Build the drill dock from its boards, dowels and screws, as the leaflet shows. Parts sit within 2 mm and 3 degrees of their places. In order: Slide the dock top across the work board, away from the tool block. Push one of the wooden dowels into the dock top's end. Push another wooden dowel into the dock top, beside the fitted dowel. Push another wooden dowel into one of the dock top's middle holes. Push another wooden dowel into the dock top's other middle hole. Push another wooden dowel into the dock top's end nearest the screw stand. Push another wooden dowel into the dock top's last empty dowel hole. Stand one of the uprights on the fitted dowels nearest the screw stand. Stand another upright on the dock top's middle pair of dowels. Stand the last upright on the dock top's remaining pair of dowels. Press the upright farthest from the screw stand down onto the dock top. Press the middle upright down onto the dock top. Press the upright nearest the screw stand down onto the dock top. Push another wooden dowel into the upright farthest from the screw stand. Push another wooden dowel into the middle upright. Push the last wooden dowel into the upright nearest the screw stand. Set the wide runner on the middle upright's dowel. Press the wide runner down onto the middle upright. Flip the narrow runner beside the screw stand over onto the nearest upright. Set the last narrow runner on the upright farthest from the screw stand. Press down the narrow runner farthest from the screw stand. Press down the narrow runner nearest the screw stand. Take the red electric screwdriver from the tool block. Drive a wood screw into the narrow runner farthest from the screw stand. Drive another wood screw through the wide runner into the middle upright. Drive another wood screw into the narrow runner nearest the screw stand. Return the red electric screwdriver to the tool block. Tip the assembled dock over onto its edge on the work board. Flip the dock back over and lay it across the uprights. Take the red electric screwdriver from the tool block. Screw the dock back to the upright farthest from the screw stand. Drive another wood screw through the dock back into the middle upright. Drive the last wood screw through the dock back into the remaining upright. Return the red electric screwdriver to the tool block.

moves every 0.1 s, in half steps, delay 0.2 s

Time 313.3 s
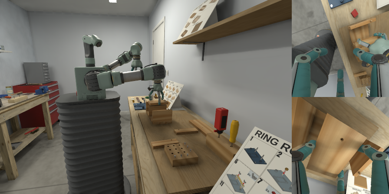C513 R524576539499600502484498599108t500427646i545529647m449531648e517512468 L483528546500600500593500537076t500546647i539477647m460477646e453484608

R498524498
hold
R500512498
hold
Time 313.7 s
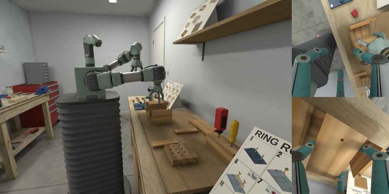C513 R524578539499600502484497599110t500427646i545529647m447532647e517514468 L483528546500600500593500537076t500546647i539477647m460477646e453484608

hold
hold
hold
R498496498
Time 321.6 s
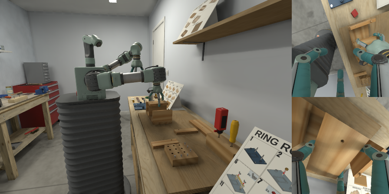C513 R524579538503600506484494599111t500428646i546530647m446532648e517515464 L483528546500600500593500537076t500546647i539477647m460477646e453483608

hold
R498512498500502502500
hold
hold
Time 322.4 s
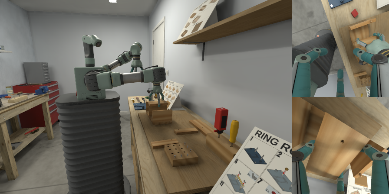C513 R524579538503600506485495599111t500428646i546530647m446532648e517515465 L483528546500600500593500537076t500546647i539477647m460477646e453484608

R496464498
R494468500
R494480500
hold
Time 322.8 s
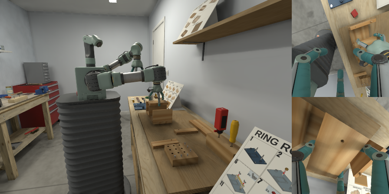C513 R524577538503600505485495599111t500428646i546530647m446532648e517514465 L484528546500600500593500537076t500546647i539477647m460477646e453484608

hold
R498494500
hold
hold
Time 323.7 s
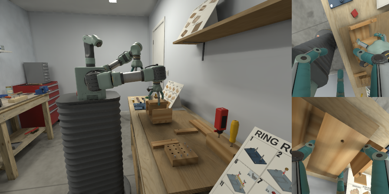C513 R524576538503600505484495599111t500428646i546530647m446532648e517513465 L483528546500600500593500537076t500546647i539477647m460477646e453484608

R498516498
R496516498
R496518498
hold
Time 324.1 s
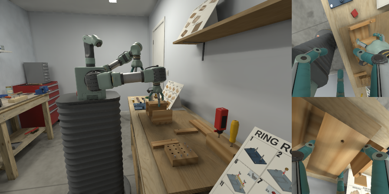C513 R524579538503600506484495599111t500428646i546530647m446532648e517515464 L483528546500600500593500537076t500546647i539477647m460477646e453484608

hold
hold
hold
hold
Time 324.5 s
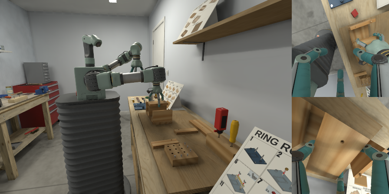C513 R524579538504600506484495599111t500428646i546530647m446532648e517515465 L483528546500600500593500537076t500546647i539477647m460477646e453484608

hold
R496498498
R496484498500500500500
R496472498
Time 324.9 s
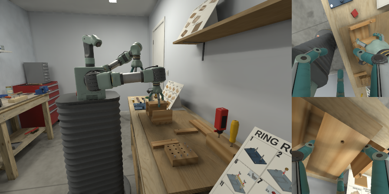C513 R524579538504600505484495599111t500428646i546530647m446532648e517515465 L483528546500600500593500537076t500546647i539477647m460477646e453484608

R496462498500500498500
R494466498
R494480498
hold
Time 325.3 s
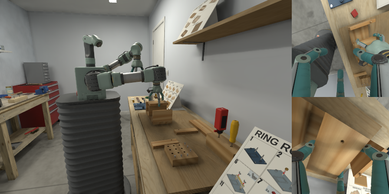C513 R524578538504600505484495599111t500428646i546530647m446532648e517514464 L484528546500600500593500537076t500546647i539477647m460477646e453484608

hold
hold
hold
hold
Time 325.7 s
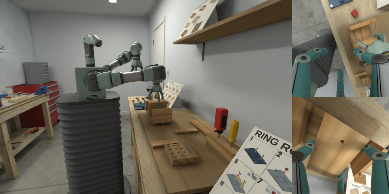C513 R524576538505600506484495599111t500428646i546530647m446532648e517513464 L483528546500600500593500537076t500546647i539477647m460477646e453483608

R496492500
R496494500
R496500500
R496506500
R498510498
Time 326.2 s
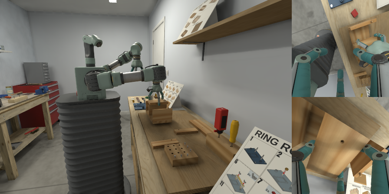C513 R524576538504600506484495599111t500428646i546530647m446532648e517513464 L483528546500600500593500537076t500546647i539477647m460477646e453484608

R498506498
R498500498
hold
hold
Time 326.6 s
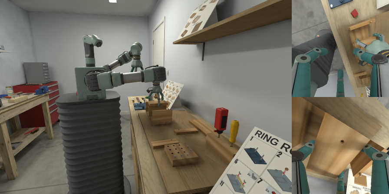C513 R524579538504600506484495599111t500428646i546530647m446532648e517515464 L483528546500600500593500537076t500546647i539477647m460477646e453484608

R496500500t500513502i498492500m503495501 Lt500495500i496503500m504502500
Rt500504501i500498500m500498500
Rt500499500i501500500m499500500 Lt500495500i496503500m504502500
Rt500498500i502501500m497501500 Lt500495500i496502500m504502500
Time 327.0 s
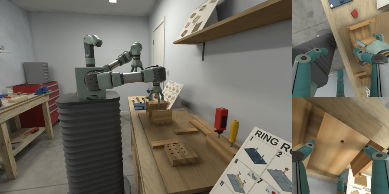C513 R524579538505600506484495599111t500427646i546530647m446532648e517515464 L483528546500600500593500537074t500545647i539477647m461478646e453484608

Rt500497500i504501500m496501500 Lt500495500i496502500m504502500
Rt500497500i506502500m495502500 Lt500495500i495502500m504502500
Rt500492500i518508500m488506500 Lt500495500i496502500m504502500
R498498498t500496500i517507499m491505499 Lt500495500i496503500m504502500
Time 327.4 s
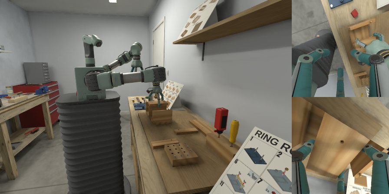C513 R524579538505600505484495599117t500424646i548531647m444533648e517515465 L483528546500600500593500537062t500538647i534481647m466480647e453484608

Rt500501501 Lt500495500i496503500m504502500
Rt500504501 Lt500495500i496503500m504502500
Lt500495500i495502500m504503500
Rt500502500 Lt500495500i495502500m504503500
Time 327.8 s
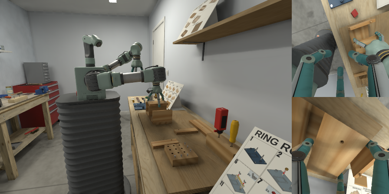C513 R524579538505600505484496599140t500419646i565538647m434539647e517515465 L483528546500600500593500537050t500532647i529484647m470483647e453484608

Lt500495500i495502500m504502500
Lt500495500i496503500m504502500
Lt500495500i496503500m504502500
Lt500495500i496503500m504502500
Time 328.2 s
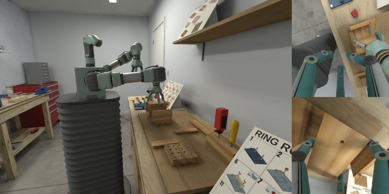C513 R524579538505600505484496599138t500423647i566539647m433539647e517515465 L483528546500600500593500537038t500525647i523486647m475486647e453484608

Lt500495500i495503500m504502500
Lt500495500i495502500m504502500
Lt500495500i495503500m504503500
Lt500495500i495503500m504503500
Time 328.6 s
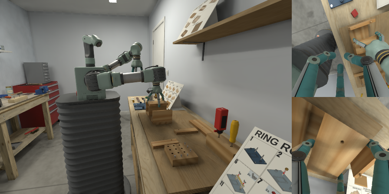C513 R524579538505600505484496599138t500423647i566539647m433539647e517515465 L483528546500600500593500537027t500519647i519490647m479488647e453484608

Lt500495500i495503500m504503500
Lt500495500i495503500m504502500
Lt500495500i495503500m505502500
Lt500495500i495503500m505502500
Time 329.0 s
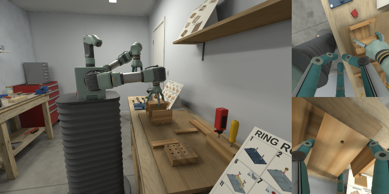C513 R524579538505600505484496599138t500423647i566539647m433539647e517515465 L483528546500600500593500537014t500512647i513493647m484491647e453484608

Lt500495500i495503500m505503500
Li495503500m505503500
Li496503499m505503500
Lm505503499
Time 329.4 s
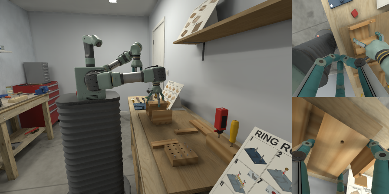C513 R524579538505600505484496599138t500423647i566539647m433539647e517515465 L483528546500600500593500537003t500507647i508495648m489494647e453484608

Lt500496498i495503497m503502498
Lt500494497i492505496m505503497
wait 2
Li493505496
hold
R498490498
R496466494 Lt500495497i493504496m505503497
R493442485 L500500498
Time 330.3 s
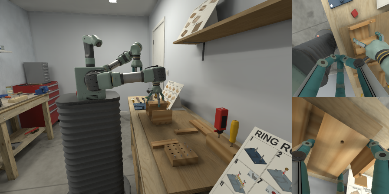C513 R524579538505600505484496599138t500423647i566539647m433539647e517515465 L483528546500600500593500537000t500506648i506496648m492495647e453484608

R485428465 L514510495
R476430438 L533524490i494504496
R470436412498500502500 L561546484
R468440391e493458403 L586562480t500496497i494503496
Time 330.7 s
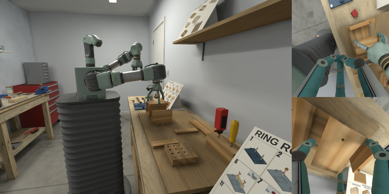C513 R523572536505600505484496599138t500423647i566539647m433539647e517511462 L484529546500600500593500537000t500506647i506496648m493496647e454484607

R466442383498500504500 L602574477
R465442379496500504500 L606578478
R463444379 L606578478
R461444379496500504500 L606578478
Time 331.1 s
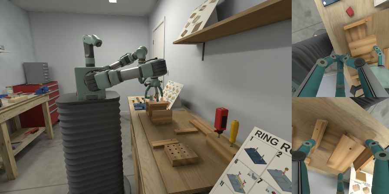C513 R518563521504600505484496599138t500423647i566539647m433539647e516504448 L496537543500600500593501537000t500507647i506496648m493496647e460489603

R459442379 L606578478t500496498
R461442379496500504500 L606578478
R461442379 L606578480
R463442381496500504500 L602578479
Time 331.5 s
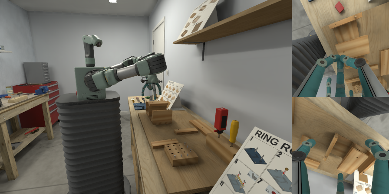C513 R512554501503600503484497599138t500423647i566539647m433539647e511499429 L513550539499600500593501537000t500507647i506496647m493496647e468497593

R460442383 L590580482
R462444387496500502500 L571574487
R467454405496500502500 L543552493i495502497
R473464428
